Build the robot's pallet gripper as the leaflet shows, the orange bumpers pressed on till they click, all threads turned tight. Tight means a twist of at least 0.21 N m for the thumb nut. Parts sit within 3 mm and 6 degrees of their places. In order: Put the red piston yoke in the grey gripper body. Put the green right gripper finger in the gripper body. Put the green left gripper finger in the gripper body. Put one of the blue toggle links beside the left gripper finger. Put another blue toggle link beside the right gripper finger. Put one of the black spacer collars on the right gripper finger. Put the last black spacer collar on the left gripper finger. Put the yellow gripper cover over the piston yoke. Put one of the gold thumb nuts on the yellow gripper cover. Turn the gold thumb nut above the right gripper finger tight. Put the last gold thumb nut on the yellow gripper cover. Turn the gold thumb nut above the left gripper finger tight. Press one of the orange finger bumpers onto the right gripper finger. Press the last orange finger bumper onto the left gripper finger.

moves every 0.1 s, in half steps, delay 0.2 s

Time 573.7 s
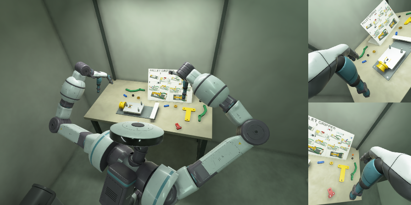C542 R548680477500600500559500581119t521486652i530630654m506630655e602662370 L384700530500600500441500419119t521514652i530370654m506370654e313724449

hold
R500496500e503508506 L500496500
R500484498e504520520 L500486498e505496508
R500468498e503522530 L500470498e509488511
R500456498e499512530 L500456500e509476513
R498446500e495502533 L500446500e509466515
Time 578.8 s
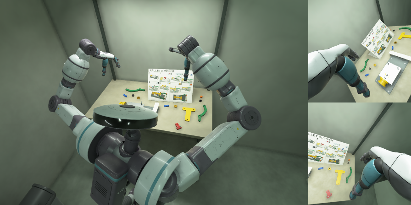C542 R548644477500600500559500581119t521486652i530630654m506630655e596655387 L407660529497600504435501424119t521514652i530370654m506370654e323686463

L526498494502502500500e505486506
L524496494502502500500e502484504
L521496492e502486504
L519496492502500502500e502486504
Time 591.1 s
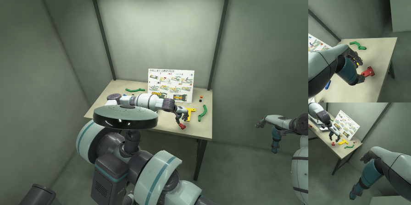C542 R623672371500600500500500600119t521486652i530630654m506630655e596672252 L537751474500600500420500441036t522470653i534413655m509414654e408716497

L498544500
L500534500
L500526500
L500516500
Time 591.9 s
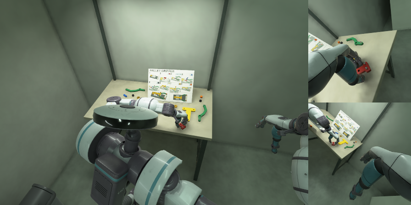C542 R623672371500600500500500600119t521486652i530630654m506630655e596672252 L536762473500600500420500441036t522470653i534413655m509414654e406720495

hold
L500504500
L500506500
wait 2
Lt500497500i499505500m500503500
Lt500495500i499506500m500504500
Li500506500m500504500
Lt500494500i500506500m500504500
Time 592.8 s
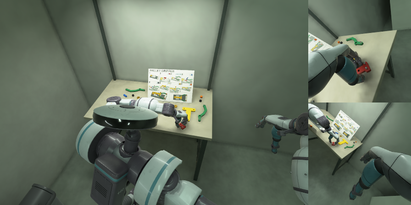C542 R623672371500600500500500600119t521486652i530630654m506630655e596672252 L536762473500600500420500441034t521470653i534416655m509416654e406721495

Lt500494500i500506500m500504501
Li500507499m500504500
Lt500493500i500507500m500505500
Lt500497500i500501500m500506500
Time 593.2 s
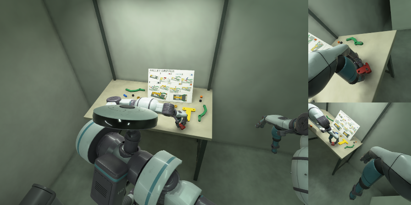C542 R623671370500600500500500600119t521486652i530630654m506630655e596672252 L536762473500600500420500441024t521467654i534423655m509421655e406720495

Lt500497499
Lt501490497i499505498m500502498
Lt502480495i499510497m500505497
Lt503471491i498514495m500509495
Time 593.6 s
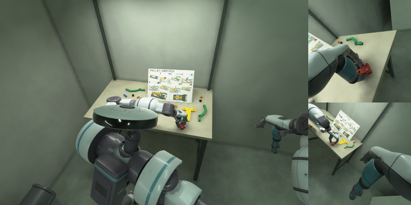C542 R623672370500600500500500600119t521486652i530630654m506630655e596672252 L536762473500600500420500441021t521467654i534425655m509425655e406720495

Lt503470490i498514495m499511495
Lt503471491i497514495
hold
hold
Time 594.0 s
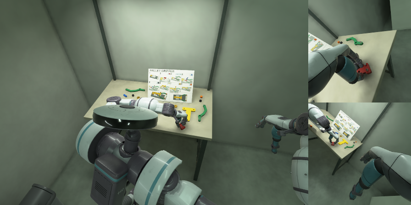C542 R623671370500600500500500600119t521486652i530630654m506630655e596672252 L536762473500600500420500441018t521464653i534426655m509425654e406721495

L500488502
L496468504e501480508
L479450512500496500500e483470510
L456446522500492500500e461466510
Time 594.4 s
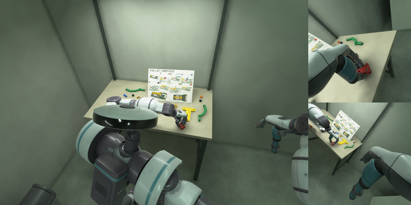C542 R623672371500600500500500600119t521486652i530630654m506630655e596672252 L536761473500600500420500441018t521464654i534426655m509425654e406720495

L427446535500486500500e430464504
L408450544500482500500e412464500
L394450554500480500500e393458493
L386456554500480500500e386458486
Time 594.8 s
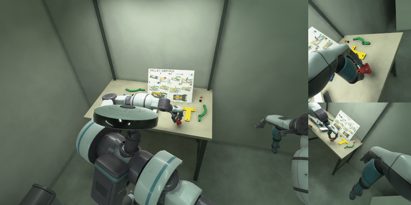C542 R623672371500600501500499600119t521486652i530630654m506630655e596672252 L526750478500600500424500435018t521464654i534426655m509425654e399714497

L385458556500480500500e382450480
L385462556498478502500
R500500500 L385462558498478502500
L383466559500478502500
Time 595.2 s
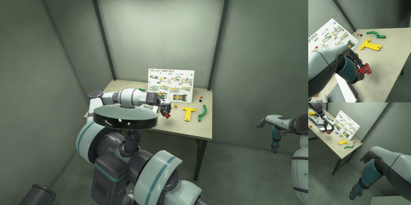C542 R623672371500600501500499600119t521486652i530630654m506630655e596672252 L503742489501600501434501425018t521464654i534426655m509425654e376706494

L381470559500478502500
L381472557500478500500e391442443
L381476557500478500500
L381478559500478502500
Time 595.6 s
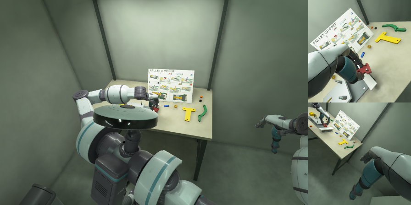C542 R623672371500600501500499600119t521486652i530630654m506630655e596672252 L480735501500600500446500416018t521464654i534426655m509425654e353696486

L379486559498478502500
L381492559500478502500
L383506557500478500500
L389516556500478500500
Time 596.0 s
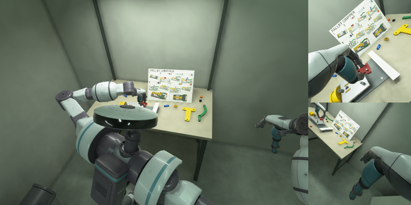C542 R623672371500600501500499600119t521486652i530630654m506630655e596672252 L455731512500600500459500409018t521464654i534426655m509425654e332685472

L404532547500482500500
L425544537500486500500
L454554522
L477552512500496502500
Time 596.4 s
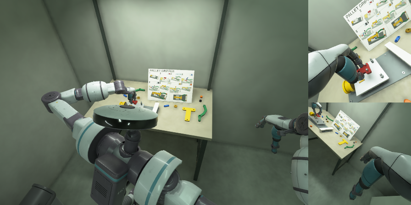C542 R623672371500600501500499600119t521486652i530630654m506630655e596672252 L435736522500600500472500404018t521464654i534426655m509425654e319676459

L492532505502498502500
hold
L500500498
hold
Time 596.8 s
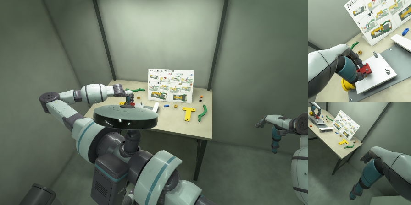C542 R623672371500600500500500600119t521486652i530630654m506630655e596672252 L430744525499600500475500403018t521464654i534426655m509425654e317675456

hold
L500506504500494496500
L499510506499490492500
L499510506
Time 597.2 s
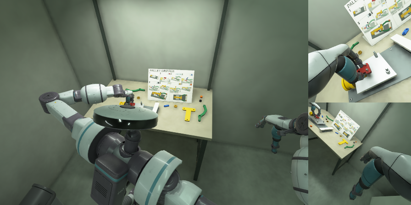C542 R623672371500600500500500600119t521486652i530630654m506630655e596672252 L430744525500600500475500403018t521464654i534426655m509425654e317674456

L498506502500496498500
L500506500
L500506500
L500508500
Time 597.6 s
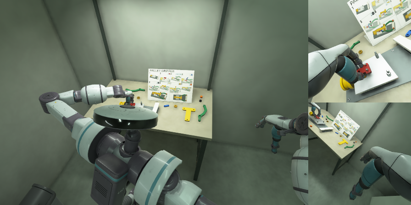C542 R623672371500600500500500600119t521486652i530630654m506630655e596672252 L430746526503600500480501402018t521464654i534426655m509425654e317674455

L500510500
L500512498
L500514500
L500516500
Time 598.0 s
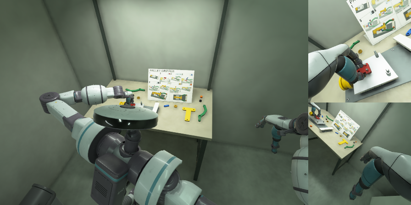C542 R623672371500600500500500600119t521486652i530630654m506630655e596672252 L430747526503600500480501402018t521464654i534426655m509425654e317675456

L500516500
hold
hold
hold
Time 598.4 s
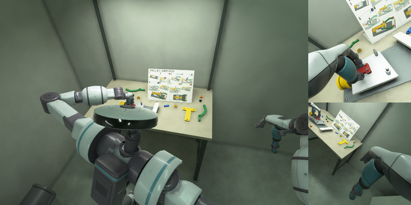C542 R623672371500600500500500600119t521486652i530630654m506630655e596672252 L430750526503600500480501402018t521464654i534426655m508425654e317675456

L500504500t502479494i498511496m500509496
Lt501493499i499504499m500503499
Lt500501500i500499500m500499500
hold
Li500499500m500498501
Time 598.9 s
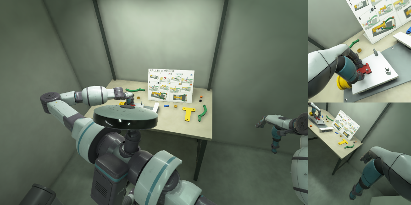C542 R623672371500600500500500600119t521486652i530630654m506630655e596672252 L430750526503600500480501402018t521465654i533426655m509425654e317675456

Lt500500499i500499500
Lt500502500i500497500m500496501
Lt500505500i500491500m500491501
Lm500489501
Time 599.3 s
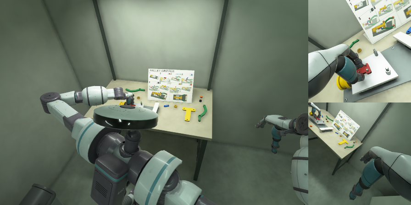C542 R623672371500600500500500600119t521486652i530630654m506630655e596672252 L430750526503600500480501402022t521466654i534424655m509424653e317675456

Lt501501499i500495499m501489501
Lt501498500m501496501
Li500501500m500502500
hold
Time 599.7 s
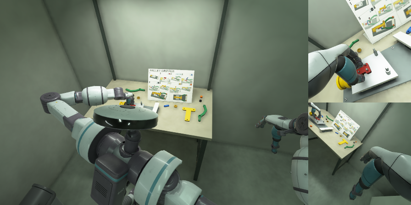C542 R623672371500600500500500600119t521486652i530630654m506630655e596672252 L430751526503600500480501402035t521470653i534416655m509414654e317675456

Lt500499500m500503500
hold
hold
hold
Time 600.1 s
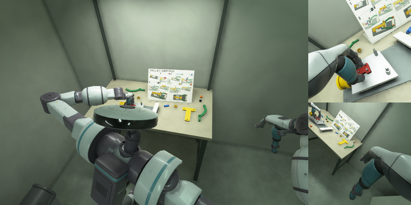C542 R623672371500600500500500600119t521486652i530630654m506630655e596672252 L430751526503600500480501402031t521468654i534417655m509416655e317675456

Ri501500500
Ri502500500m502500500
Ri503500500m503500500
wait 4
Ri501500500
R497506510500498500500t500503501i501494501m500497500 L500490500
R493516531500494500500t500506501i500490501m500493500 L500472500
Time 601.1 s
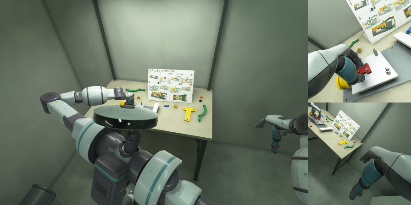C542 R623672371500600500500500600119t521486652i533629654m509630655e596672252 L430751526503600500480501402031t521468654i534417655m509416655e317675456

R489528553500490500500t500509501i500489500m500490500 L500450498500502500500
R486538571500486500500t500510501i500490500m500489500 L498432498500506500500
R482546586500482500500t500510500i500490500m500489500 L493412495500510500500
R479552598500480500500t500511500i500490500m500490500 L489394491498514500500e482482474
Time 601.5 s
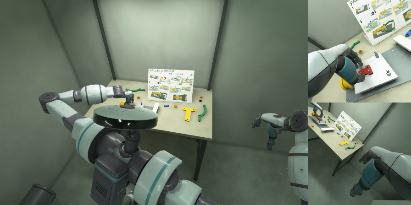C542 R621675378500600500495500600105t522494653i533617655m509622654e598673255 L430744525503600500479501402031t521468654i534417655m509416655e316674455

R475558607500478500500t500510500i500489500m500490500 L487378489500518502500e479488472
R474560613500478500500t500510500i500490500m500489500 L485370489500520502500e484490475
R474560615502476500500t500511500i500489500m500489500 L483368487500522502500e488488479
R474560615502476500500t500510500i500489500m501489500 L485368485498522502500
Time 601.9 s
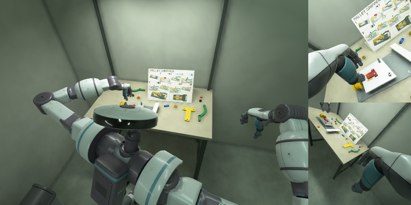C542 R617686398500600500480500598078t522507653i533604655m509608654e606675270 L427722523502600500469501405031t521468654i534417655m509416655e313671450

R476560613502476500500t500509500i500489500m501489500e531524602 L485370485498524502500
R474562613500478500500t500509500i500489500m500489500e527520604 L485370487498524500500
R476562615502478500500t500509500i500495500m500489500e521524607 L483380487500522500500e507502509
R474562615502478498500t500510500i500496500m500495500 L485396487500518502500
